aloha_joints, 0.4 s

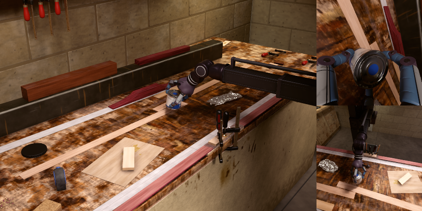R joints 85 215 215 0 -48 60, 131 -1032 96, 5 -67 -74, -84 -43 33, 74, tips 0 -48 146, 35 21 146, -40 23 147. Torso joints 699. Camera 1442 9 841, -68 -59 -42, -65 76 -1
[1.492, 0.215, 0.215, -0.003, -0.837, 1.054, 0.52, 0.000, -0.048, 0.146, 0.035, 0.021, 0.146, -0.040, 0.023, 0.147, 0.699]

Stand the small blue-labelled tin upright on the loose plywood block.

[1.492, 0.215, 0.215, -0.004, -0.840, 1.054, 0.41, -0.001, -0.038, 0.145, 0.032, 0.019, 0.145, -0.028, 0.011, 0.144, 0.704]
